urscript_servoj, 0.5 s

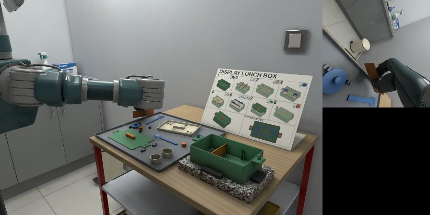R joints 79 41 -91 93 74 -34 -31, 640 -38 48, 50 -5 -87, 19 98 5, 0, tips 15 40 124, 23 58 124, 6 51 125, -10 43 56, -22 42 51. Torso joints 664. Base. Camera -191 -855 434, 73 61 -30, 63 -78 -4
servoj([1.3853, 0.7117, -1.5852, 1.6245, 1.2867, -0.6010, -0.5462])
rq_move(255)
set_thumb([0.015, 0.040, 0.124])
set_index([0.023, 0.058, 0.124])
set_middle([0.006, 0.051, 0.125])
set_ring([-0.010, 0.043, 0.056])
set_little([-0.022, 0.042, 0.051])
set_torso([0.664])
set_base([0.000, 0.000, 0.0000])

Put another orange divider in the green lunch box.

servoj([1.5093, 0.7863, -1.5501, 1.6952, 1.4348, -0.7069, -0.6044])
set_thumb([0.015, 0.048, 0.121])
set_index([0.023, 0.056, 0.123])
set_middle([0.005, 0.045, 0.121])
set_ring([-0.010, 0.044, 0.055])
set_little([-0.021, 0.042, 0.051])
set_base([0.000, 0.000, -0.0001])
